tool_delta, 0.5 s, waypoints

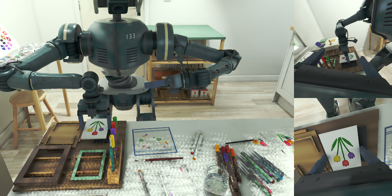R -214 549 764, 0 100 1, 100 0 5, 99. L 5 365 771, -99 15 -4, 3 45 89, 110. Base. Camera 601, 0 48 88, 100 0 0

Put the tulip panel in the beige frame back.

R489412493494505501497 L500500500 B500500500
